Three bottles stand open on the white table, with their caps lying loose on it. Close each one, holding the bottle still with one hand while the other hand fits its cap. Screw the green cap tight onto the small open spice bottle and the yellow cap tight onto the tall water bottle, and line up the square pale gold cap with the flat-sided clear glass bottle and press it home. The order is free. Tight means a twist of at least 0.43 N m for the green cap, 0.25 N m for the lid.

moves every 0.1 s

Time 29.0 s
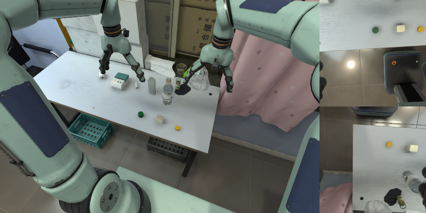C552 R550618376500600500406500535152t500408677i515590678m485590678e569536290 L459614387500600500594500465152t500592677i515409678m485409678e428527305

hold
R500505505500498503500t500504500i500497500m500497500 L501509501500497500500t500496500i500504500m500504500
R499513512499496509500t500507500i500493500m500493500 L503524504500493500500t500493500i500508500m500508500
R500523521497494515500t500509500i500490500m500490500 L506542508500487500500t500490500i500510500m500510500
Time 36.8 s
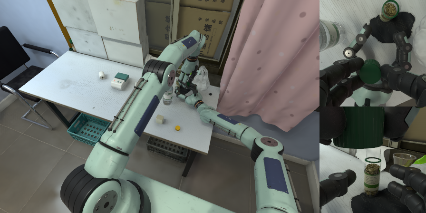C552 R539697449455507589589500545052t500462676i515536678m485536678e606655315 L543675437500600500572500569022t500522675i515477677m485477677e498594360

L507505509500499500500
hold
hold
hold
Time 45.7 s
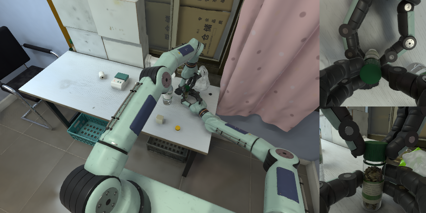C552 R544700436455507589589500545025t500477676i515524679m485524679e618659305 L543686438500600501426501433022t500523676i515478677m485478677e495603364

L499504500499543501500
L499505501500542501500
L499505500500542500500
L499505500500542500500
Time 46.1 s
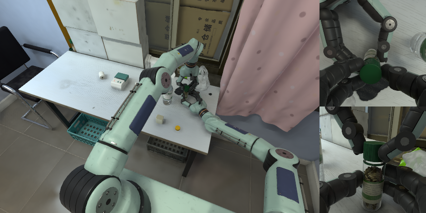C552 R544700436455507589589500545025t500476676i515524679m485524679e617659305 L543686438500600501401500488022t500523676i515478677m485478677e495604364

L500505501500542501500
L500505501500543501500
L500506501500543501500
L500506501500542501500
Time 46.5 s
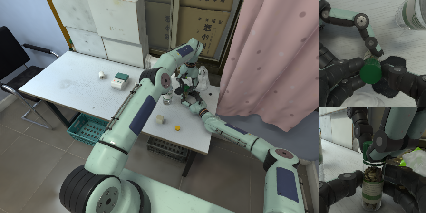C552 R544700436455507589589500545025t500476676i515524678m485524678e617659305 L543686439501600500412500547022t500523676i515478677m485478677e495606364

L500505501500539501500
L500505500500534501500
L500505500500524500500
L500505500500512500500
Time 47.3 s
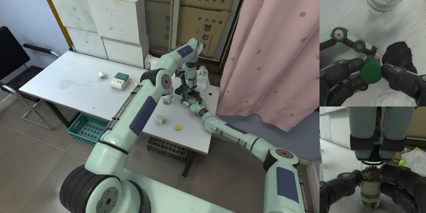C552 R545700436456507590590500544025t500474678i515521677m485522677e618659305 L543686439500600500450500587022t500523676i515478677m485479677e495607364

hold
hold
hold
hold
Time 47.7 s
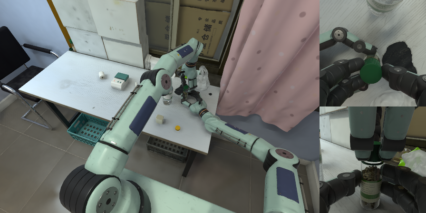C552 R545700436456507590590500544025t500474678i515521677m485522677e618659305 L543686439500600500450500587022t500523676i515478677m485479677e495607364

hold
hold
hold
hold
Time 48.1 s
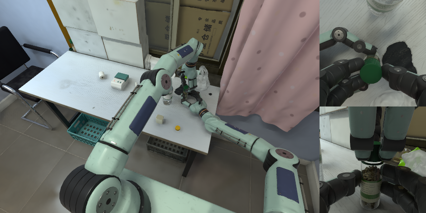C552 R545700436456507590590500544025t500474678i515521677m485522677e618659305 L543686439500600500450500587022t500523676i515478677m485479677e495607364

hold
hold
hold
hold
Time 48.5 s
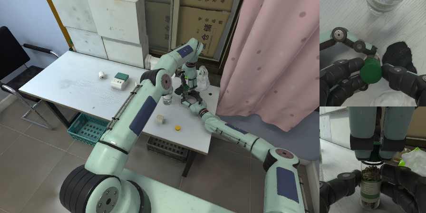C552 R545700436456507590590500544025t500474678i515521677m485522677e618659305 L543686439500600500450500587022t500523676i515478677m485479677e495607364

hold
hold
hold
hold
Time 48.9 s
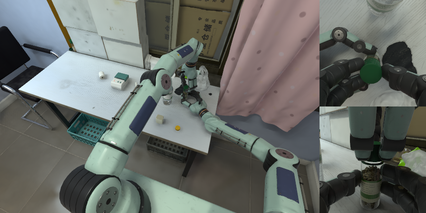C552 R545700436456507590590500544025t500474678i515521677m485522677e618659305 L543686439500600500450500587022t500523676i515478677m485479677e495607364

hold
hold
hold
hold
hold
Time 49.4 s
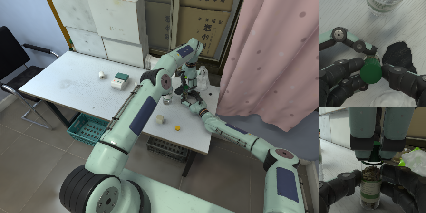C552 R545700436456507590590500544025t500474678i515521677m485522677e618659305 L543686439500600500450500587022t500523676i515478677m485479677e495607364

hold
hold
Lm500522491
hold
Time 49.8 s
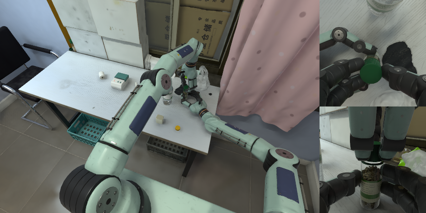C552 R545700436456507590590500544025t500474678i515521677m485522677e618659305 L543686439500600500450500587022t500523676i515478677m485479677e495607364

hold
hold
hold
hold
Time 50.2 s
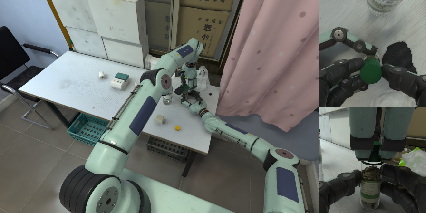C552 R544700436456507590590500544025t500474678i515521677m485522677e618659305 L543686439500600500450500587022t500523676i515478677m485479677e495607364

hold
hold
hold
hold
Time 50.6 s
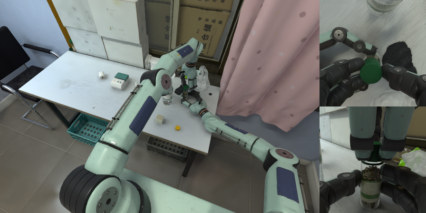C552 R544700436456507590590500544025t500474678i515521677m485522677e618659305 L543686439500600500450500587022t500523676i515478677m485479677e495607364

hold
hold
hold
hold
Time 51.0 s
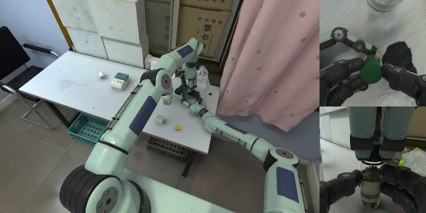C552 R544700436456507590590500544025t500474678i515521677m485522677e618659305 L543686439500600500450500587022t500523676i515478677m485479677e495607364

hold
hold
hold
hold
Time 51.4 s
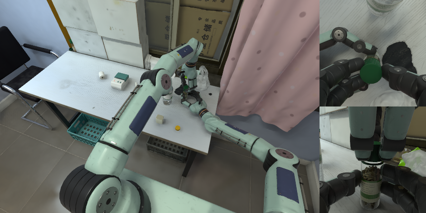C552 R544700436456507590590500544025t500474678i515521677m485522677e618659305 L543686439500600500450500587022t500523676i515478677m485479677e495607364

L501505500500513500500
L501505500500522500500
L501505500500518501500
hold
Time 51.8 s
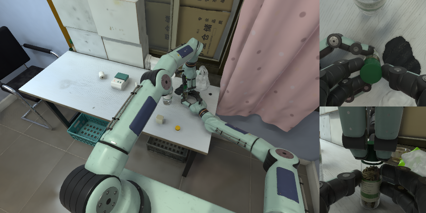C552 R545700436456507590590500544025t500473678i515520677m485521676e618659305 L543686439501600500466500594022t500523676i515478677m485479677e496608364

L501505499
L501505499499502500500
hold
L501505499500502500500
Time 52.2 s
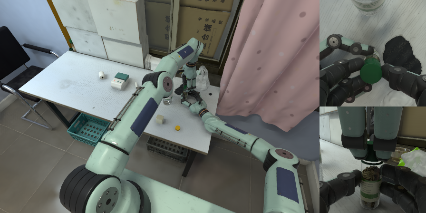C552 R545700436457507590590500544025t500473678i515520677m485521676e617659305 L543686439500600500469500595022t500523676i515478677m485480677e497610364

hold
hold
hold
hold
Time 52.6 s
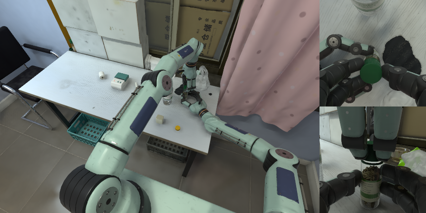C552 R545700436457507590590500544025t500473678i515520677m485521676e617659305 L543686439500600500469500595022t500523676i515478677m485480677e496608364

hold
hold
hold
hold
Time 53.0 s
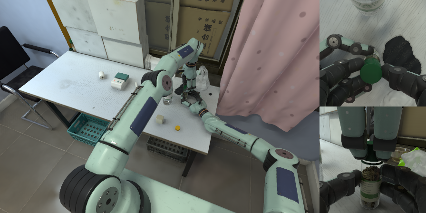C552 R545700436457507590590500544025t500473678i515520677m485521676e617659305 L543686439500600500469500595022t500523676i515478677m485480677e496608364

Li500525490m500521492
hold
hold
hold
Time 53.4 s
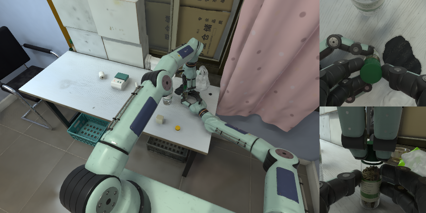C552 R545700436457507590590500544025t500473678i515520677m485521676e618659305 L543686439500600500469500595022t500523676i515478677m485480677e496608364

hold
hold
hold
hold
hold
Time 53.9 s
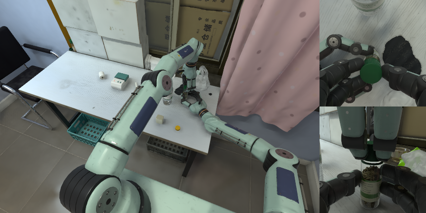C552 R545700436457507590590500544025t500473678i515520677m485521676e617659305 L543686439500600500469500595022t500523676i515478677m485480677e496608364

hold
hold
hold
hold
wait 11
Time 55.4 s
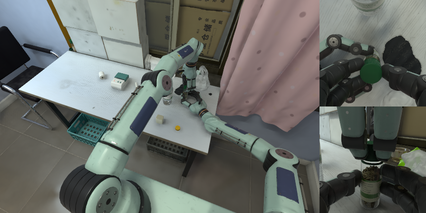C552 R545700436457507590590500544025t500473678i515520677m485521676e617659305 L543686439500600500469500595022t500523676i515478677m485480677e496608364

hold
hold
hold
hold
hold
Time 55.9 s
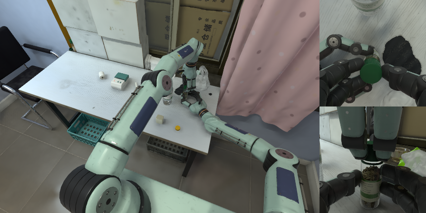C552 R545700436457507590590500544025t500473678i515520677m485521676e617659305 L543686439500600500469500595022t500523676i515478677m485480677e496608364

hold
hold
hold
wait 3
Lm500520492
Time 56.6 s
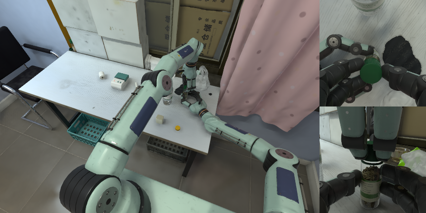C552 R545700436457507590590500544025t500473678i515520677m485521676e617659305 L543686439500600500469500595022t500523676i515478677m485480677e496608364

Lt500476490i500522492m500517494
Lt500490496i500509497m500507498
Lt500501500i500500501m500500501
Li500499500m500499500
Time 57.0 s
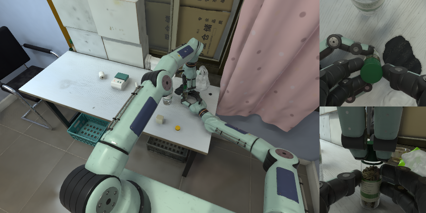C552 R544700436456507590590500544025t500473678i515520677m485521676e617659305 L543686439500600500469500595024t500525676i515477677m485480677e496608364

hold
Lt500499500i500500499m500498500
Lt500501500i500499500m500497500
Lt500503500i500496500m500495500
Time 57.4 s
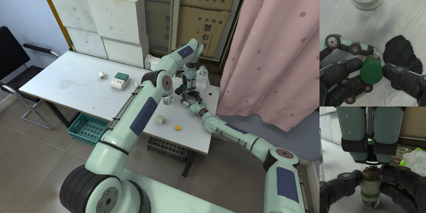C552 R544700436455507589589500545025t500474677i515521678m485522677e618659305 L543687439500600500470500595028t500526676i515475677m485477677e496609364

Lt500504499m500495500
Li500498500m500498500
L500499500t500501500m500499500
L500487500t500504501i500496501m500495501
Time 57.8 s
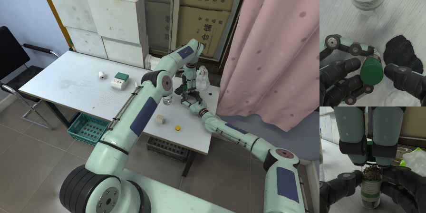C552 R544700436455507589589500545025t500474677i515521678m485522677e618659305 L543687439500600500470500596035t500530676i515472677m485473677e496609364

L500472500
L500462499m500495501
L498462497
L497462496t500501500
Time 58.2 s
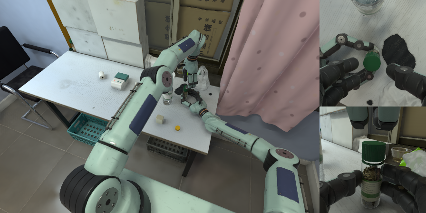C552 R544700436455507589589500545025t500474677i515521678m485522677e618659305 L543674439500600501470500596042t500533676i515468678m485468678e496601363

L497463495
L499474496
hold
hold
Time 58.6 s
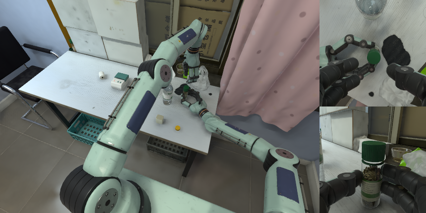C552 R544700436455507589589500545025t500474677i515521678m485522677e618659305 L542663437500600501470499596043t500534676i515468678m485468678e495594362

hold
hold
L500500500
hold
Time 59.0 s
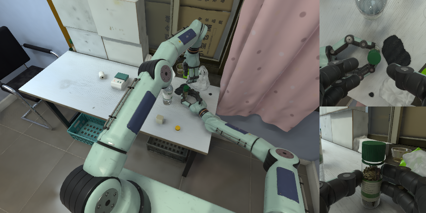C552 R544700436455507589589500545025t500474677i515522678m485522677e618659305 L542663437500600500470500596043t500534676i515468678m485468678e495595362

hold
R499497503
R496494508
R492494518
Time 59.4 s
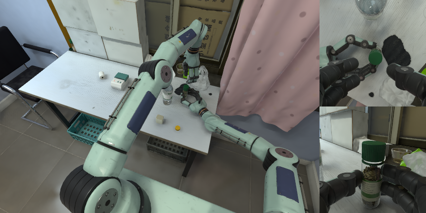C552 R544699437455507589589500545025t500474677i515522678m485522677e617658306 L542663437500600500470500596043t500534676i515468678m485468678e495595362

R487497528
R484499533
R483501534
R485501533
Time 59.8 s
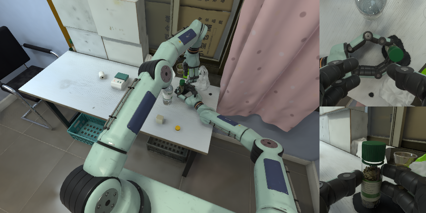C552 R538698448455507589589500545025t500475677i515522678m485522677e604656316 L542664437500600500470500596043t500534676i515468678m485468678e495595362

R486501531
R490503523
R494506513t500529487i500479492m500479493
R498505505t500513496i500491498m500491498
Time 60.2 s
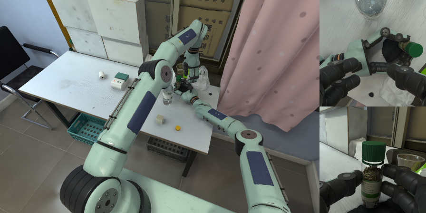C552 R533699460455507589589500545025t500475677i515522678m485522677e589654323 L542663437500600500470500596043t500534676i515468678m485468678e495595362

R500502502t500499500i500499500m500499500
Ri500500499m500500499
Rt500499500i500500499m500500499
Ri500501500m500501500
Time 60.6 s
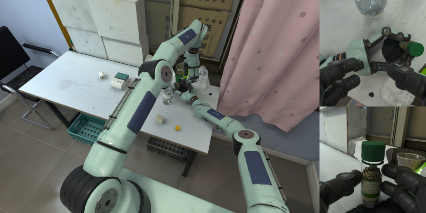C552 R533700460455507589589500545029t500472678i515523678m485524677e588654323 L542664437500600500470500596043t500534676i515468678m485468678e495595362

Rt500499500i500502500m500502500
Rt500495499i500507500m500506500
Rt500491499i500510500m500510500
Ri500509500m500509500
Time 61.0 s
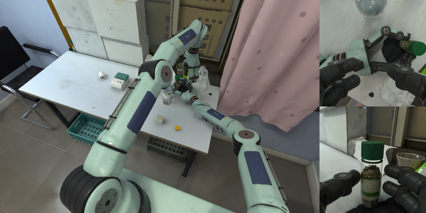C552 R533700460455507589589500545036t500469677i515528678m485528678e588654323 L542664437500600500470500596043t500534676i515468678m485468678e495595362

Rt500496500
hold
hold
hold
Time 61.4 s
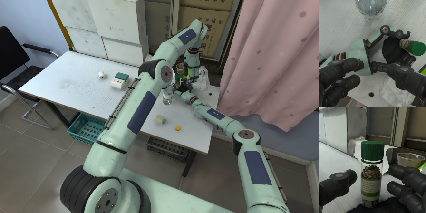C552 R533700460455507589589500545049t500463677i515535678m485535678e588654323 L542664437500600500470500596043t500534676i515468678m485468678e495595362

hold
hold
hold
L499500499500499500500i500501500
